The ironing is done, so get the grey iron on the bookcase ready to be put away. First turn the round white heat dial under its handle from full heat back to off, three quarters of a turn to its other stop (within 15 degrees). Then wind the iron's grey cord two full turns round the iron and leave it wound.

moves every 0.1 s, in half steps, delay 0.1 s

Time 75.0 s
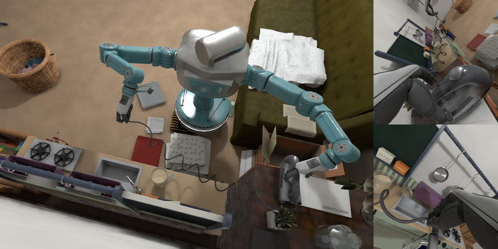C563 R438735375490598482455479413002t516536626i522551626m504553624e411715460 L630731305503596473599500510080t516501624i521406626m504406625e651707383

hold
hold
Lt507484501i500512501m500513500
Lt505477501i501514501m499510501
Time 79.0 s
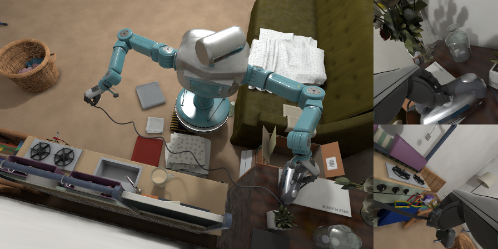C563 R378777421471595489412469464002t516535626i522551626m504554624e424736510 L632731304493597477404500530028t526473627i524432625m505428624e650699385

R603442381504460492500e455482425 L498498502494428502500
R636406370506452490500e449474401 L498496502496432500500
R664392364508444490500 L498496502498444500500
R682396368508440492500 L498498502498462500500
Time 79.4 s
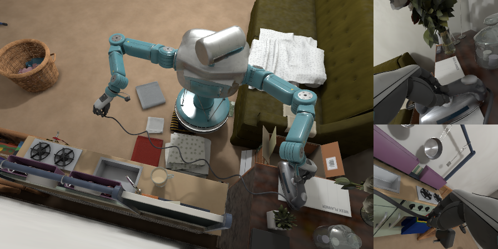C563 R402764396481597485425475438002t516535626i522551626m504553624e415731494 L632730304506596473402500480028t526473627i523433625m505428625e637696378

R695404382504438496500 L500498500500480500500
R701412396502436498500e498424352 Lt500477493e486500494
R703420406502436498500e518416352 Lt498477493
R679432422500444500500e532428370 Lt496477494
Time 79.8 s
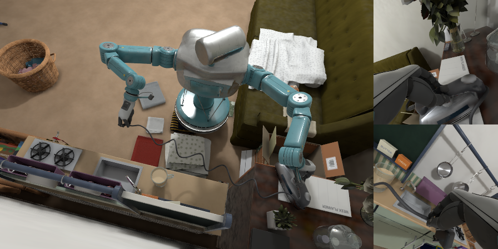C563 R443744372491598482459479411002t516535626i522551626m504553624e410717463 L632730304509596474405500468027t525472626i523433625m505428625e631696375

R607462457500466500500e525460426 L500500502t497477493e500500500
R538486486e508486478 Le500498502
hold
hold
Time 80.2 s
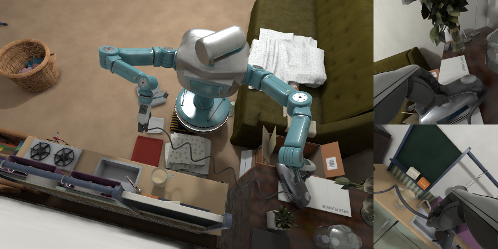C563 R462738364494598480477480405002t516535626i522551626m504553624e415707445 L632730304509596474405500468026t523471626i523433625m505428625e631696375

R502498502
hold
hold
Lt502480494i499510497m500507498
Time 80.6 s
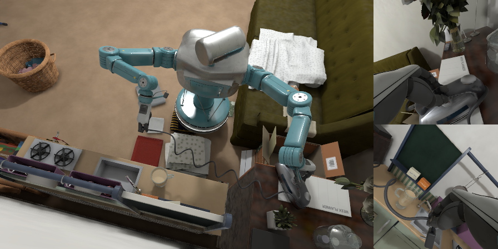C563 R462738364495598480478480405002t517536626i522552626m504554624e415707445 L632730304509596474405500468026t523471626i523433625m505428625e631696375

Lt501491498i499505499m500503499
Lt499500500i500499500m500499500
L500498500500504500500t499501500
Rm501494497 L502486500500526500500t500501500i500498500m500498500
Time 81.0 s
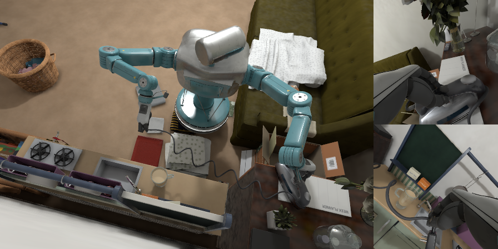C563 R462738364495598480478480405002t517536626i522552626m504553624e415707445 L632730304509596474405500469029t523473627i523431625m505427625e631696375

L504472500500550500500t500502500i500498500m500498500
L504460502502560500500t499504499i500496500m500496500
L502458500504564500500t496512498i499490500m500491500
L502468496508580500500t494515498i499485500m500486500
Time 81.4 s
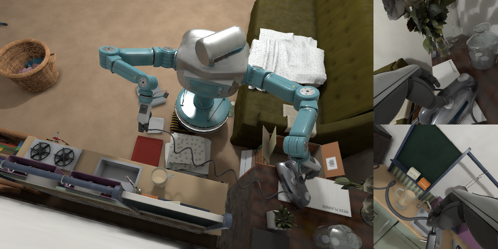C563 R462738364495598480478480405002t517536626i522552626m504553624e415707445 L632724305499597474400500504035t522476626i523428625m505423625e639693380

L504480496512598496500t495517499i499482501m500483501
L502492496516606490500t496516499i499482500m500482500
L498498496518608484500t498513500i499488500m500487500e540524524
L498500498516608480500i499495500m500494500
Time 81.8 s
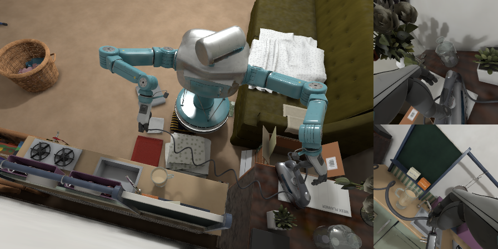C563 R462738364495598480478480405002t517536626i522552626m504553624e415707445 L632721304490599489427500568077t516496624i522406626m505402625e651695389

L498502498514606476500t499503500i499500500m499500500
L496502498508606472500i500503500m500503500
L496502500502608470500m500504500
L498502504496608472500m500504500e514524504
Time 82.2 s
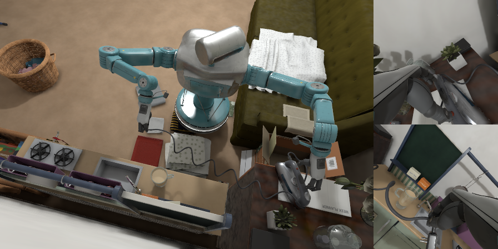C563 R462738364495598480478480405002t517536626i522552626m504553624e415707445 L632721304505600500497500600083t515501625i521405625m504401625e655698391

L498502504492608476500m500504500
L500504504490608480500
L502502504488610486500
L504506504490608492500
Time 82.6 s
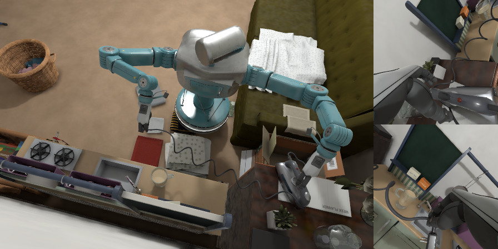C563 R462738364495598480478480405002t517536626i522552626m504553624e415707445 L632721304516598485570500572080t515501625i521406625m504405625e657702391

L504514502492604496500
L500528502496578498500
L500542500498546500500
L502542500500520500500
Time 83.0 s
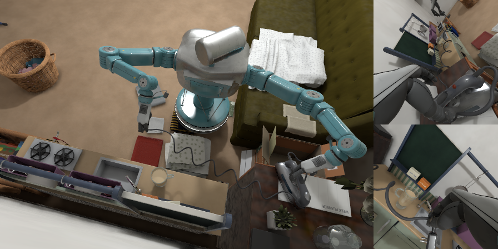C563 R462738364495598480478480405002t517536626i522552626m504553624e415707445 L632726305504596473599500515080t515501625i521406625m504406625e649703383

L502532500
L500516502
L500506500
hold
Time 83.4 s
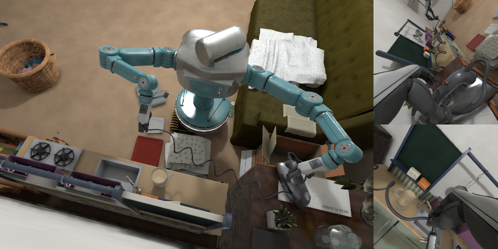C563 R462738364495598480478480405002t517536626i522552626m504553624e415707445 L632731305503596473600500510080t515501625i521406625m504406625e650706382

hold
Lt507496500i500506500m500505500
Lt506482501i500514501m500512500
Lt503478502i502509502m499508503
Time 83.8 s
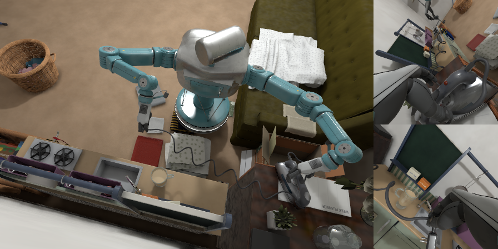C563 R462738364495598480478480405002t517536626i522552626m504553624e415707445 L632731304503596473599500510074t519498625i521409626m504408625e650706382

Lt500477500i502514499m499513498
Lt500478498i501514499m499514497
Lt502478496i500514498m500514497
Lt502478496i499513498m500511499
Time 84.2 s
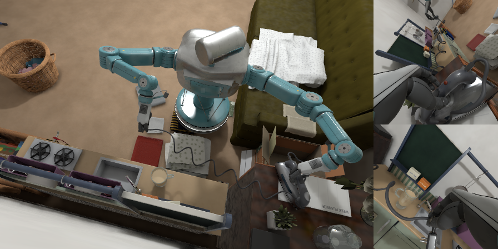C563 R462738364495598480478480405002t517536626i522552626m504553624e415707445 L632731304503596473599500510031t520472625i523427626m503426624e650706382

Lt502479494i499513497m501510498
Lt502479494i499513497m501511498
hold
hold
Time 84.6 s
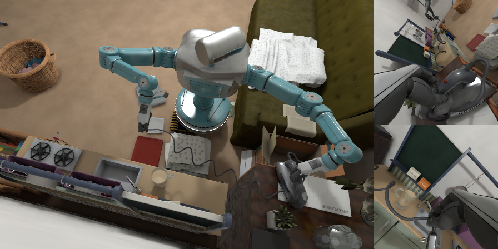C563 R462738364495598480478480405002t517536626i522552626m504553624e415707445 L632731304503596473600500510023t521468626i523431625m504429625e650706382

L500500500500500500500t503479494
R486504506500504500500 L500500500500498500500
R412526539500526500500 L500500500500486500500
R335550574500548500500 L500500500500470500500
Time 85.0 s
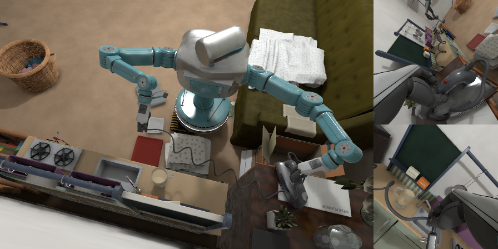C563 R459738365494598480475479405002t517536626i522552626m504553624e415707446 L632731304503596473599500511023t521468626i523431625m504429625e650706382

R311566590498556500500 L498500500500450500500
R329574586498554500500 L500500498502436502500e542512536
R367580574500544502500 L500500498504428504500
R407586561500532502500 L500500498506426504500t509478493
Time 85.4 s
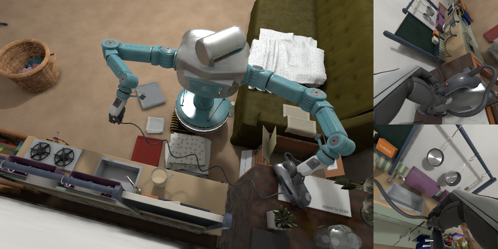C563 R421753383488598483440479423002t517536626i522551626m505553624e410722473 L632731304513596477588499547025t517469626i524432625m504427625e657708389

R454588533500516502500 L500500496506428506500t513478493
R488582510 L502500496508428510500t514478493
R512552490500496502500 L502500496508428514500
R524518482500492500500 L500498498508428514500t510478493m500509498
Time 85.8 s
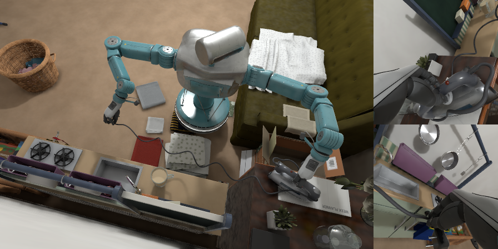C563 R413771389485598484433478429002t517536626i522551626m505553624e412727484 L632731304517598490554500584024t523470627i524432625m504429625e660707392

R530500478502490500500 L502498498506428516500t506478493
R532496476502488500500 L504498498504426518500e494494496
R536496474500486500500 L504498498500426520500
R542496470500486500500 L502496500498428520500
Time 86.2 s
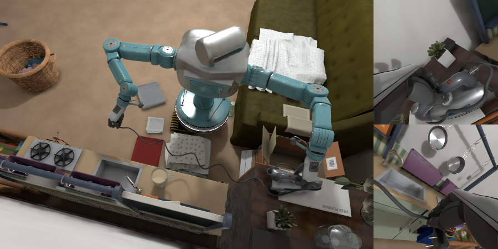C563 R419771384486598484439479424002t517536626i522551626m505553624e411726479 L632731304507600500505500600024t525470627i524432625m505429625e659704392

R548498473500486500500 L502496500496428520500
R552498475502484498500 L504496500494428520500
R554496477500482498500e498488460 L504494502492428518500
R556496475500482500500e498482460 L502494504490428518500
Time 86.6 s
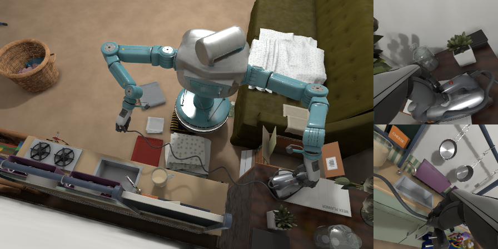C563 R430771378489598483447480417002t517536626i522551626m505553624e410725471 L632731304494600497455500589025t525470627i524432625m505429625e657702391

R558494475500482500500 L500494504488426516500e482492484
R560496475500480500500 L500494504488426512500
R560496473500480500500 L498496502488428508500
R560496473500480500500 L498494502488428506500
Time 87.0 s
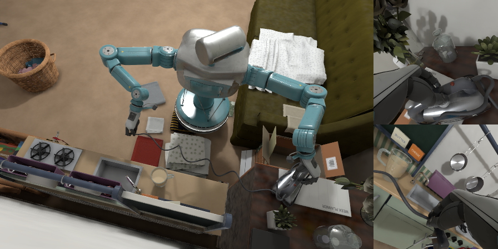C563 R443770372491598482460480411002t517536626i522551626m505553624e410722461 L632731304490598484416500555025t525471627i524432625m505429625e654701388

R568496471500480500500 L500496504490428506500
R580490465500476500500e511480436 L498496504492428504500
R601454457498468500500e523464422 L498498502494428502500
R623418449496462500500e535446412 L496498500496430500500e428484463
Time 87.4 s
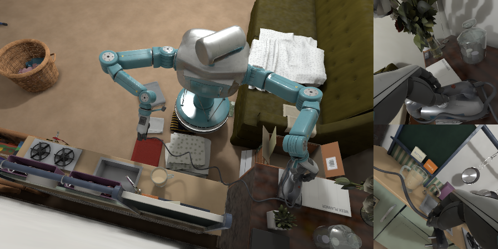C563 R459768365494598480475480405002t517536626i522552626m505552624e412719449 L632730304498596474400500507026t523471627i524432625m505427626e645697382

R645404452494458500500e551436405 L498500500498442500500
R659404456490456500500e563436405 L498498500498456500500
R667412458486456500500e571446407 L500500502500476500500
R656424460486460498500e577458415
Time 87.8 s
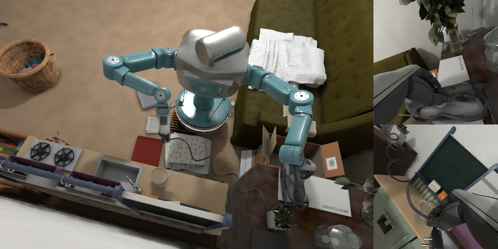C563 R491749355501597474504474404001t517536626i522552626m505552623e422706429 L632730304508596473405499470026t523470627i524432625m505426626e633695376

R600452477490474498500
R536480492
hold
L500500500
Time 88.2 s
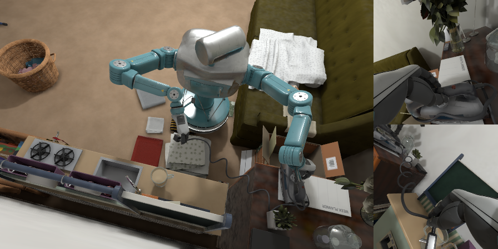C563 R508741351505595469518469407001t517536626i522552626m505552624e433701418 L632730305508596474405500469026t523470627i524432625m505426626e632695375

L500500500500496500500
hold
hold
Lt503486496i499506498m500507498
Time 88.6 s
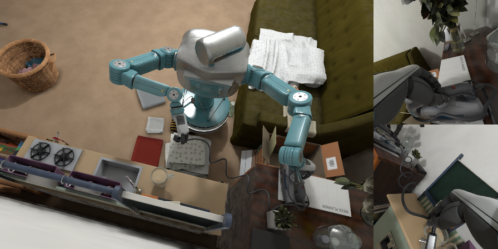C563 R508741351506595469518469407002t517536626i522552626m505552624e433701418 L632730305508596474405500469026t523470627i524432625m505426626e632695375

Lt500498500i500501500m500501500
Lt500501500i500499500m500499500
Lt501501500i500499500m500499500
L500500500t501501500i500498500m500498500
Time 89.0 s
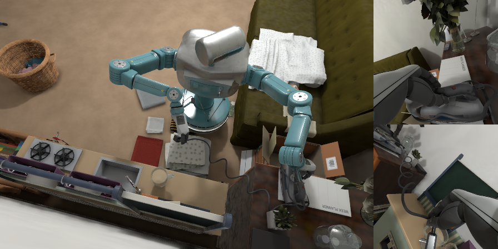C563 R508741351506595469518469407001t517536626i522552626m505552624e433701418 L632730305508596474405500468030t522472627i524431625m505425627e632695375

Lt501502500i500497500m500498500
Lt498508498i499493500m500493499
Lt495515497i499488500m500490499
Lt494516498i498485500m499486499
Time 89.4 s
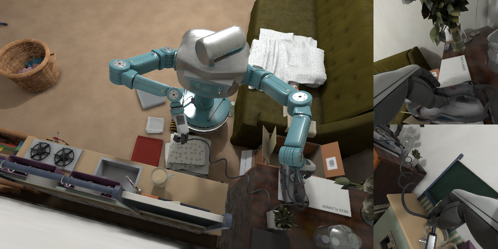C563 R508741351506595469518469407001t517536626i522552626m505552624e433701418 L632730305509596474405500468040t522477626i523425625m505420626e631695375

Lt495516499i498483500m499485500
Lt497515500i499483500m499483500
Lt498511500
Lt499507499i500496499m500495499
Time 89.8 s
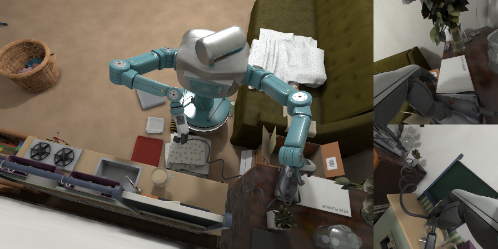C563 R508741351506595469518469407002t517536626i522552626m505552624e433701418 L632730305509596474405500468081t516498625i522403626m504400626e631695375

Li500501500m500501500
Lt500501500i500503500m500504500
Lm500504500
Lm500505500
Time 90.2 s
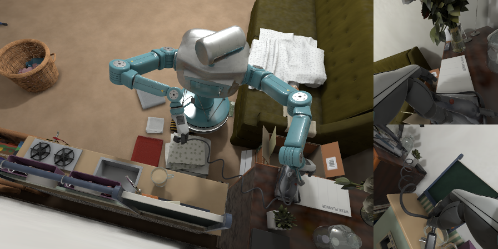C563 R508741351506595469518469407002t517536626i522552626m505552624e433701418 L632730305509596474405500468085t515502624i522404626m504400626e631695375

Lm500504500
hold
hold
L500494500500512500500
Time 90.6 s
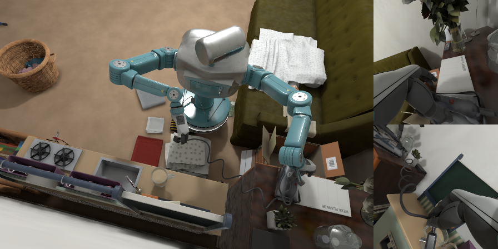C563 R508741351506595469518469407002t517536626i522552626m505552624e433701418 L632730305509596474405500468082t515502625i522404626m504405626e631695375

L502482500500542500500
R502498502 L504468500502564500500
R502498502 L504460500504566500500
L502460498506568500500
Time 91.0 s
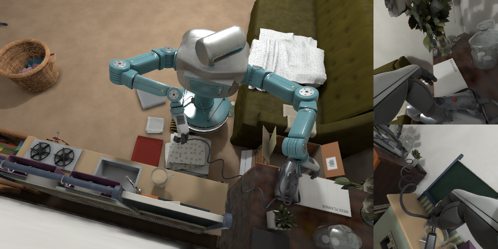C563 R508740351506595469518468407002t517536626i522552626m505552624e433701418 L632726304500596473400500500082t515502625i522404626m504405626e638693380

L502472498510584498500
L502484498514600494500
L502494496516606488500
L500500496516606482500
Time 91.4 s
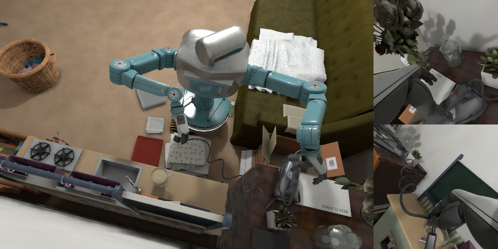C563 R508740351506595469518469407002t517536626i522552626m505552624e433701418 L632720304489598486420500560082t515502625i522404626m504405626e649694388

L498502496514606478500e524524510
L496500498510606474500
L496504500506606470500
L496502502500606470500
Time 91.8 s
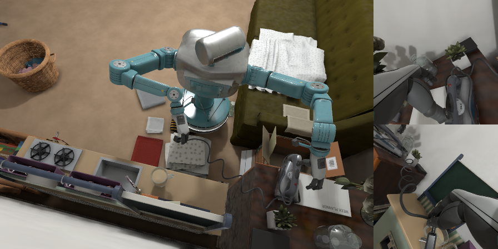C563 R508741351506595469518469407002t517536626i522552626m505552624e433701418 L632721304502600500486500599082t515502625i522404626m504405626e655698391

L498502504494606474500
L500504504492606478500
L502502504488606482500
L502504504488606488500e488514478
